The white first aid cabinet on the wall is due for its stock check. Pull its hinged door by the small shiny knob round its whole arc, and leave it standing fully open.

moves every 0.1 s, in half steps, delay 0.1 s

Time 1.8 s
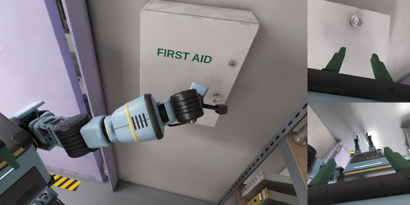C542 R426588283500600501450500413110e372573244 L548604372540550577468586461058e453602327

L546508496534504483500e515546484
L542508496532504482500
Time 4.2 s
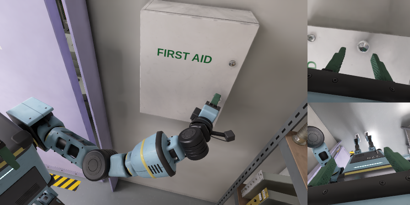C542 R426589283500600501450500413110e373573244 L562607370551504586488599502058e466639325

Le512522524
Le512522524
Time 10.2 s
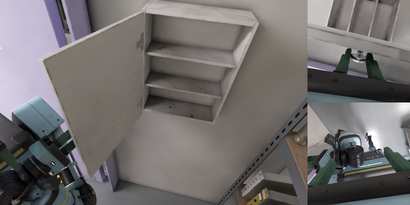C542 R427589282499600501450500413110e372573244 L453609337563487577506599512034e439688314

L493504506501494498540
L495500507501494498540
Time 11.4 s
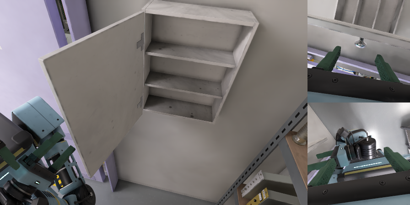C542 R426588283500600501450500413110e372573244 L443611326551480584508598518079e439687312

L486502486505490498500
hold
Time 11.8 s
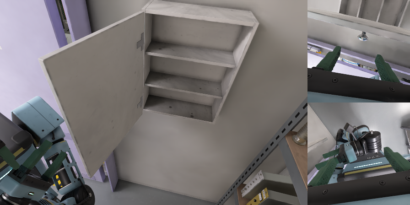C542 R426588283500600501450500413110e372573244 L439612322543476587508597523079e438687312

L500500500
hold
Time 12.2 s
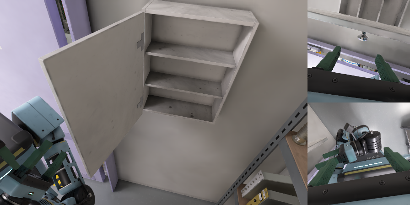C542 R426588283500600501450500413110e372573244 L439612322544476587508597523079e438687312

hold
hold
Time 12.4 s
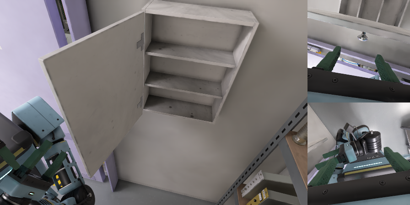C542 R426588283500600501450500413110e372573244 L439612322544476587508597523079e438687312

hold
hold
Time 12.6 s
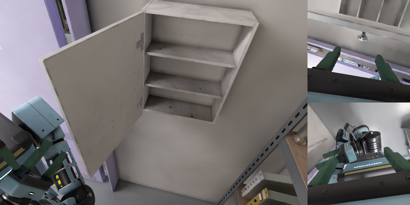C542 R426588283500600501450500413110e372573244 L439612322544476587508597523079e438687312

done
